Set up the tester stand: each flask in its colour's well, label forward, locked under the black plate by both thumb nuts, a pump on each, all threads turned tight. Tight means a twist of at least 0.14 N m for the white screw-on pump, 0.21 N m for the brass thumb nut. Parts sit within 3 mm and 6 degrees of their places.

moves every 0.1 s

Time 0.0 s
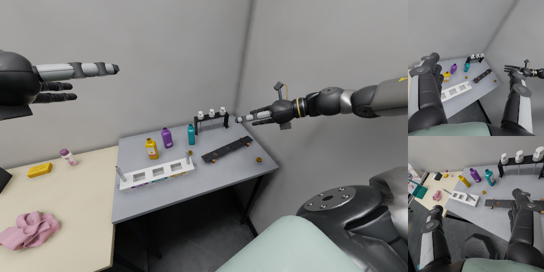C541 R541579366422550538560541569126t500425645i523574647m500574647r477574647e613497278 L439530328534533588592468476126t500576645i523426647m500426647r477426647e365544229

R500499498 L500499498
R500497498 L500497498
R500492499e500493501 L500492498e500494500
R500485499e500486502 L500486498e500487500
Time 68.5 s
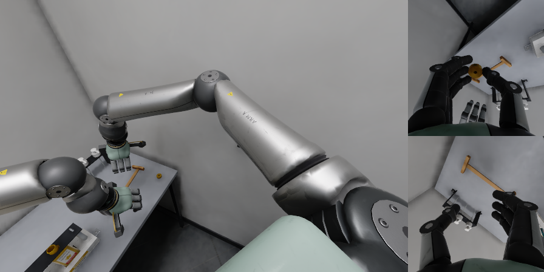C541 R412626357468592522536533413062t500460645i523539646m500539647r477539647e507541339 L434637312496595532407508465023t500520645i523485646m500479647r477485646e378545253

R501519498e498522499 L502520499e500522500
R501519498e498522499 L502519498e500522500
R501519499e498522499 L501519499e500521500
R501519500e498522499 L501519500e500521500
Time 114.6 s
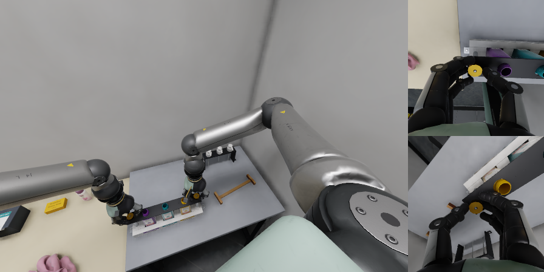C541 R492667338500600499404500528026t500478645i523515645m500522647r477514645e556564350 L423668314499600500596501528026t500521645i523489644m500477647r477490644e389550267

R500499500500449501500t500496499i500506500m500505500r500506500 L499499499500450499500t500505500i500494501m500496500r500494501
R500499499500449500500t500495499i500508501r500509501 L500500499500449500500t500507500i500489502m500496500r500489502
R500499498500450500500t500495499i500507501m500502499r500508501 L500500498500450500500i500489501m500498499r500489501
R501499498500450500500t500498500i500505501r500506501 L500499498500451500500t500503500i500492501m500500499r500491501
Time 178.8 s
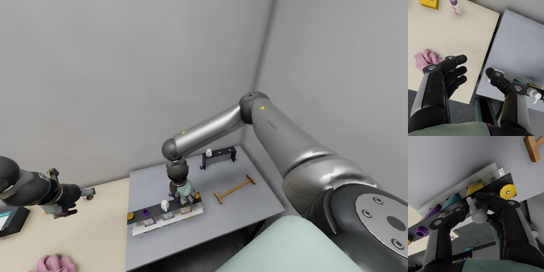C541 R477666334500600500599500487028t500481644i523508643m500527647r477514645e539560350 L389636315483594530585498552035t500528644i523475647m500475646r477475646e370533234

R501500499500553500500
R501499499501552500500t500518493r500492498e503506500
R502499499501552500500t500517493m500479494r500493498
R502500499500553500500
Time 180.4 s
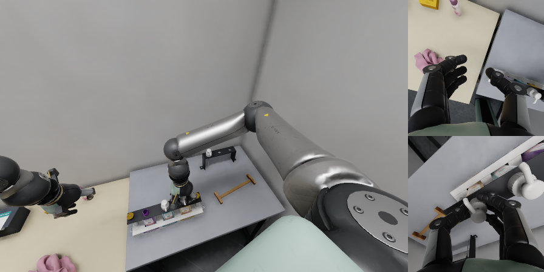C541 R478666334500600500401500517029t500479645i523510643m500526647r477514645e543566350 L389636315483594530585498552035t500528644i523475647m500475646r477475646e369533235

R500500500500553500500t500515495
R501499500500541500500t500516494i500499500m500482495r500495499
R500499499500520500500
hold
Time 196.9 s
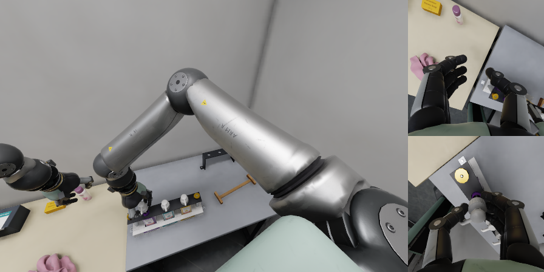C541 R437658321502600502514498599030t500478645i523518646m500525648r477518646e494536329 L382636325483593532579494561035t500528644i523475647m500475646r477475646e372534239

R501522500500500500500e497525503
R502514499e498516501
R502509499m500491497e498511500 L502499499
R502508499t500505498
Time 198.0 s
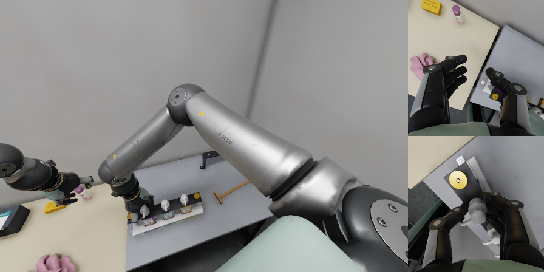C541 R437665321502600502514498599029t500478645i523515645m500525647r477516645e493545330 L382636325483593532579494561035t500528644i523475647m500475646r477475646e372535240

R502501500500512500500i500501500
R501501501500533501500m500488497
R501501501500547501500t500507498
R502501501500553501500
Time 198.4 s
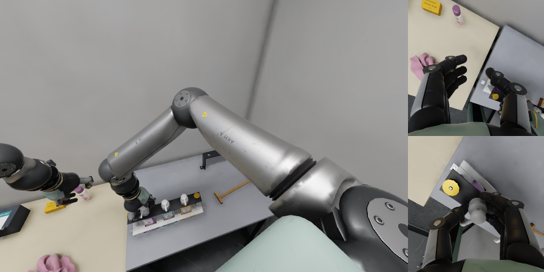C541 R437665321501600502544498590029t500478645i523516645m500525647r477516645e495549332 L382636325483593532579494561035t500528644i523475647m500475646r477475646e372534240

R502501501500555501500
R502501501500554501500
R503501501500554501500
R503501501500554501500
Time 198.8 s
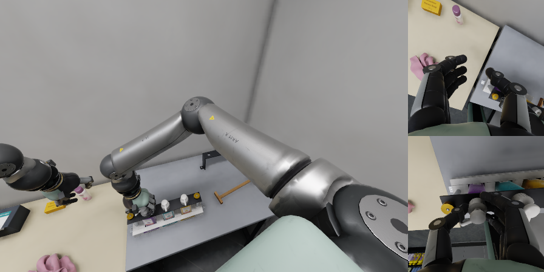C541 R437665322500600501598500521029t500478645i523516645m500525647r477516645e499556335 L382636325483593532579494561035t500528644i523475647m500475646r477475646e372534239

R503501501500554500500
R503501501500554500500
R503501500500553500500
R503500500500554500500t500509498i500499500
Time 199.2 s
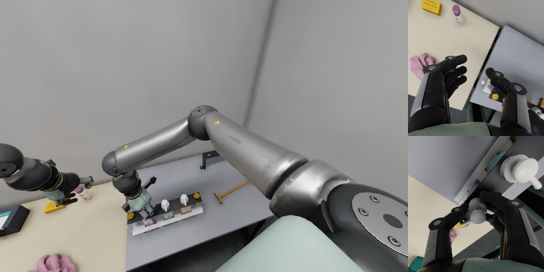C541 R437665322500600500583500444029t500478645i523516645m500525647r477516645e502564337 L382636325483593532579494561035t500528644i523475647m500475646r477475646e372534239

R503500500500554500500e502508500
R503501500500554500500e501502500
R503500499500554500500t500508498m500490498e499499500
R503500499500554499500t500507498i500501500r500501500e499502499
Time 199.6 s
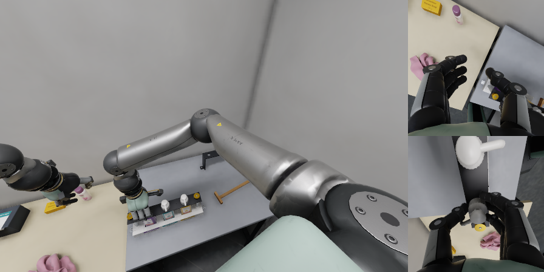C541 R438665322500600500517500401029t500478645i523515645m500525647r477516645e503565337 L382636325483593532579494561035t500528644i523475647m500475646r477475646e371535239

R502500499500553499500t500506498m500491498e497501498
R502500499500555500500t500505498i500502501e498502499
R502500499501555500500t500505499e498499499
R502500499500553500500
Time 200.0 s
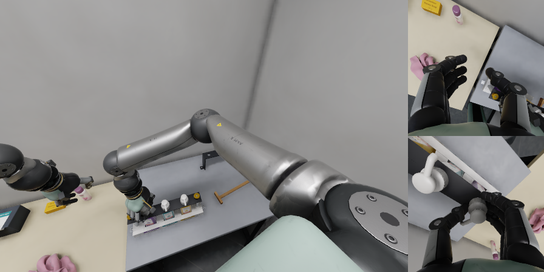C541 R438666322500600500441500419030t500478645i523517646m500526647r477517645e503566337 L382636325483593532579494561035t500528644i523475647m500475646r477475646e371535239

R502500499500553500500t500506498m500489497e500501500
R502500499500553500500i500499500e499497500
R501500499500553500500m500491498e497499499
R501500499500554500500e498501499
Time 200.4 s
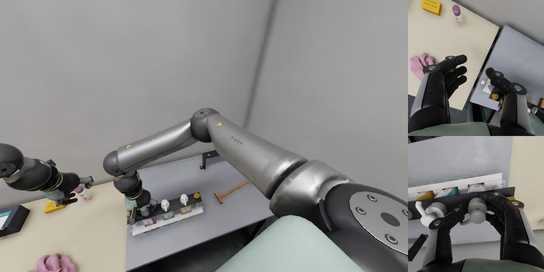C541 R438665321500600500403500476030t500478645i523517646m500525647r477517645e503565337 L382636325483593532579494561035t500528644i523475647m500475646r477475646e372534239

R501500499500553499500t500503499i500501500m500495499e498502498
R501500499500553499500t500500501i500501500m500499500
R501500499500542500500t500499500m500501500r500501500
R502500499500520500500i500501500
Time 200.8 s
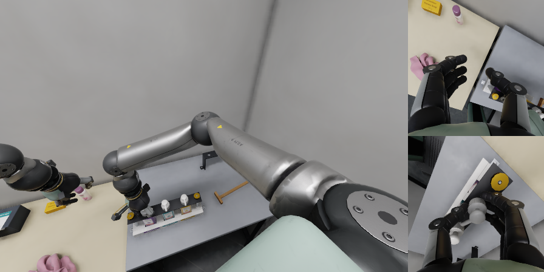C541 R438666321500600499417500556032t500477646i523517646m500526647r477517645e504569337 L382636325483593532579494561035t500528644i523475647m500475646r477475646e372535239

Rt500499499i500502500m500501500r500502500
Ri500503500m500501500r500502500
Rt500494500i500506500m500505500r500506500
Rt500492500i500510501m500508500r500510501
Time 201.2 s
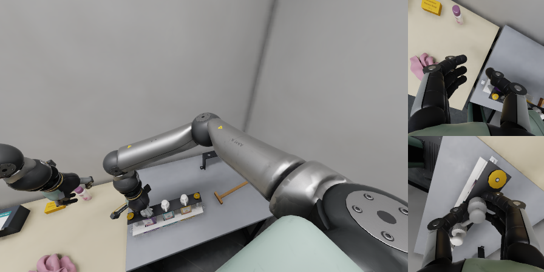C541 R438666321500600499420501559036t500475645i523520646m500528647r477520645e504569337 L382636325483593532579494561035t500528644i523475647m500475646r477475646e372535239

R501492500i500509501m500506500r500510501e496490500
R501478500m500502500e496475502
R501471500500492501500i500503500m500499500e498465503
R502476499500475501500i500502500m500498500e496464501
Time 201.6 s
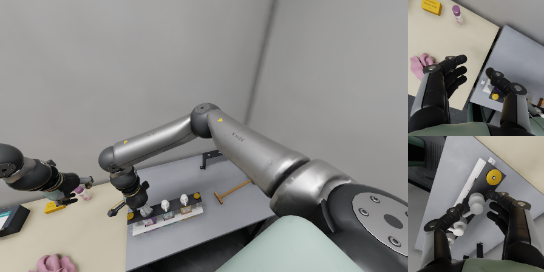C541 R438659321500600499417500556047t500469645i523529647m500533647r477529646e504560338 L382636325483593532579494561035t500528644i523475647m500475646r477475646e372534239

R502484500500460500500m500497500
R501492500500451500500
R501498500500447500500
R501499500500446500500
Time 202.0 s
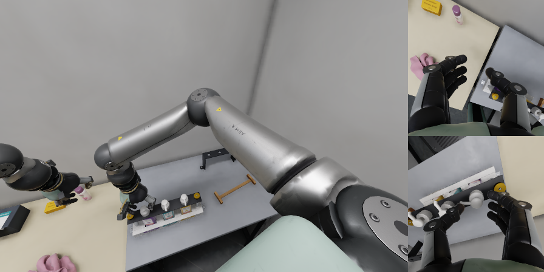C541 R438655321500600500401500490045t500468645i523530647m500531647r477529646e502550337 L382636325483593532579494561035t500528644i523475647m500475646r477475646e372534239

R502499500500445500500
R502499500500445501500
R502500499499446501500
R501500499500446500500e493484493
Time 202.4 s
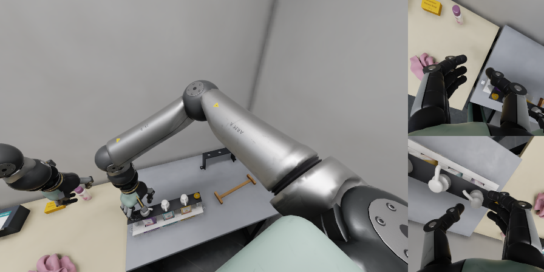C541 R438655321500600500441500420045t500468645i523530647m500531647r477529646e500545335 L382636325483593532579494561035t500528644i523475647m500475646r477475646e372534239

R501499500500446500500
R501499500500445500500
R501499500500446501500e492483490
R502499500500445501500e495487493
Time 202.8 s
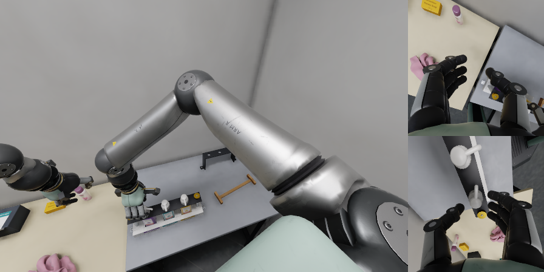C541 R438655321500600500519500402045t500468645i523530647m500531647r477529646e497537331 L382636325483593532579494561035t500528644i523475647m500475646r477475646e372534239

R502499499500446500500e498498498
R502499500499445500500e500504501
R501499500499445500500e499500499
R501499500500446501500e499500499
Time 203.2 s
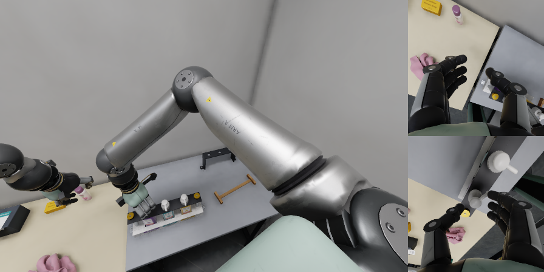C541 R438655321500600500585499448045t500468645i523530647m500531647r477529646e496536331 L382636325483593532579494561035t500528644i523475647m500475646r477475646e372534239

R501499500500446501500e500503501
R502499500500445501500e500503501
R502499500500445501500e500500500
R502499500500445500500e499503500
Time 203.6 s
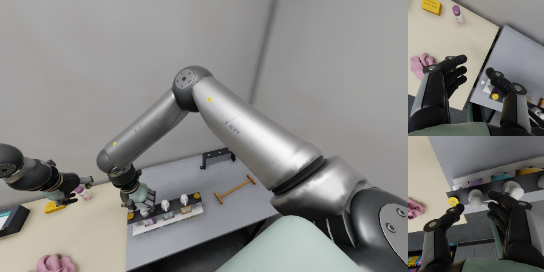C541 R438655321500600500599500517045t500468645i523530647m500531647r477529646e497536331 L382636325483593532579494561035t500528644i523475647m500475646r477475646e372535239

R501499500500446500500e499502500
R501500499500447501500e500500500
R502505499500455501500e498503499
R502515500500467500500e498516502
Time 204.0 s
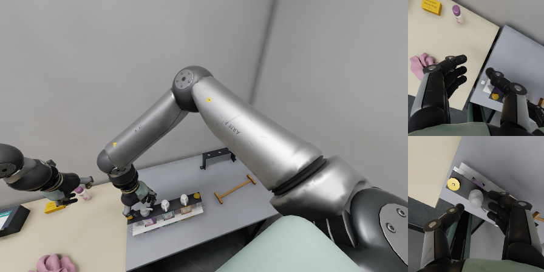C541 R438655321499600500558500582045t500468645i523530647m500531647r477529646e496536331 L382636325483593532579494561035t500528644i523475647m500475646r477475646e372535239

R501522500500479500500t500503500i500497500m500496500r500497500e497525503
R502523499t500507500i500495500m500493500r500494500e497523502
R502518499500498500500t500510500i500495500
R502509499t500505500i500495500m500494500r500496500
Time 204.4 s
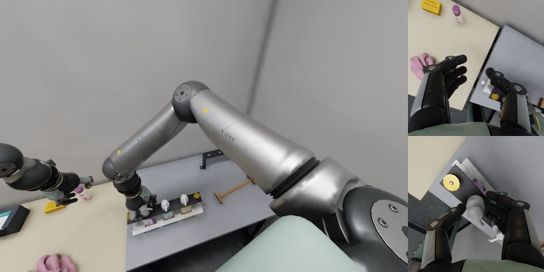C541 R438665321500600500534500594035t500473645i523526647m500525647r477525646e495545331 L382636325483593532579494561035t500528644i523475647m500475646r477475646e372534239

Rt500505500i500495500m500494500r500496500
Rt500499500i500495500m500499500r500496500
Rt500511497i500496499m500495498r500496499
R501499500500510500500t500521492i500492497m500490496r500492497
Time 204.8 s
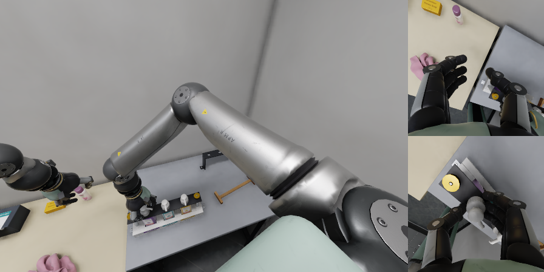C541 R438665321500600500534500594031t500475645i523521647m500524647r477521646e495545332 L382635325483593532579494561035t500528644i523475647m500475646r477475646e372534239

R501500499500530500500t500525489i500491496m500487495r500491496
R500499499500545500500t500520492i500494498r500494498
R501499501501551500500t500516494i500496499m500481495r500496499
R501499502501551500500t500513496i500498500m500479495r500499501
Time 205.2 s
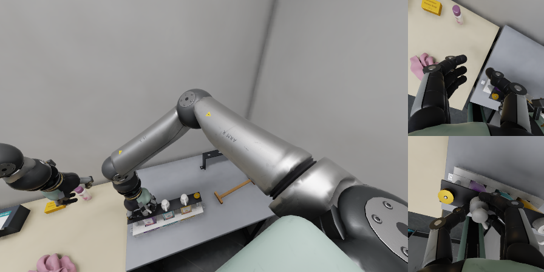C541 R437665321500600500580500560028t500482643i523514644m500528647r477514643e497551334 L382636325483593532579494561035t500528644i523475647m500475646r477475646e372534239

R502499501500552500500t500512496i500499500m500481496r500500501
R502499501500551500500t500511496i500500501m500486497r500501501
R502499500500551500500t500509497i500502501m500487497r500502501
R502499500500551500500t500507498i500503501m500488497r500503501
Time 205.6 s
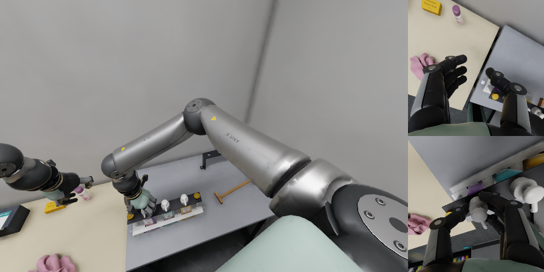C541 R437665322500600500599500487029t500481644i523514645m500527648r477514644e500558336 L382636325483593532579494561035t500528644i523475647m500475646r477475646e372534239

R502500500500552500500t500504499i500504501m500489498r500504501
R502500500500551500500t500503499i500504501m500490498r500504501
R502499500500550500500e502513500
R502500500501551499500m500489497
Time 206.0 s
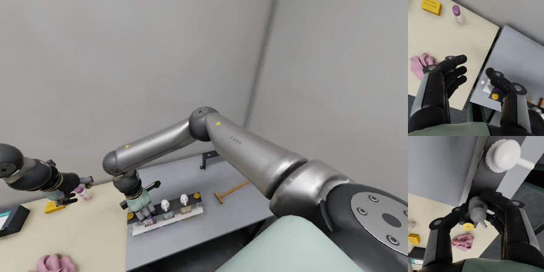C541 R437666322500600500568500427030t500479645i523517645m500526648r477517645e503565337 L382636325483593532579494561035t500528644i523475647m500475646r477475646e372534239

R502500499501551499500m500489497e498504498
R502499499500552500500t500506498m500489497
R503499499500551500500t500508498i500499500r500499500e499500500
R503500500500551500500t500509497m500488497e500500500
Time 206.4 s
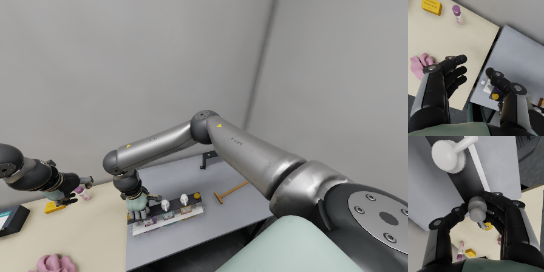C541 R438666322501600500489500401029t500478645i523518646m500525647r477518646e503566337 L382636325483593532579494561035t500528644i523475647m500475646r477475646e372535239

R503499499501551500500i500498499r500498499e500499500
R503499499500552500500e499499500
R502499499500550500500i500499500r500499500e497498499
R502499499500551500500e498502499
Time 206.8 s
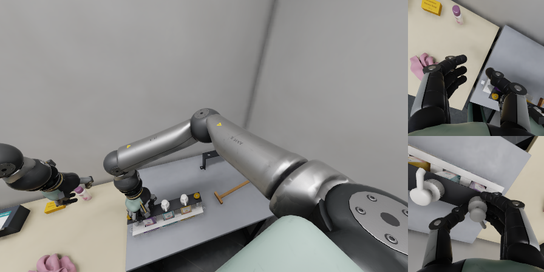C541 R438666322500600500423500437029t500479645i523516645m500526647r477517645e503566337 L382636325483593532579494561035t500528644i523475647m500475646r477475646e372534239

R502499499500551500500e498503499
R502499499500552500500t500508498e498503499
R502499499500551500500t500507498m500490498e497501499
R502499499500551500500t500504499m500494499e497502499
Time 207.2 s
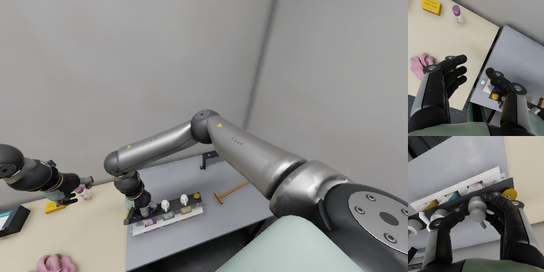C541 R438666321500600500400500508029t500479645i523516645m500526647r477517645e504567337 L382636325483593532579494561035t500528644i523475647m500475646r477475646e372535239

R501499499500551499500t500501500m500499500e499499499
R501500499500542500500t500499500i500501500m500501500r500501500
R501499499500521500500
Rt500499500i500502500m500501500r500502500
